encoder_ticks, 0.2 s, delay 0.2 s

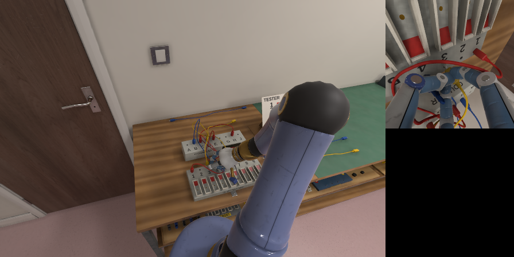R joints 45 25 11 132 59 42 -140, 424 -62 858, 36 53 -77, 47 61 64, 0, tips 0 0 140, 9 3 145, -10 -2 143. Torso joints 480. Base. Head -15 44. Camera 20 130 1509, 70 -19 -69, -26 -97 0
2564,2330,2172,3547,2722,2530,452,0,0,0,140,9,3,145,-10,-2,143,480,0,0,2048,1876,2548

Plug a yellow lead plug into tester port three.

2566,2337,2174,3549,2728,2525,443,16,0,10,133,-17,-10,125,16,-9,125,480,0,0,2048,1876,2548
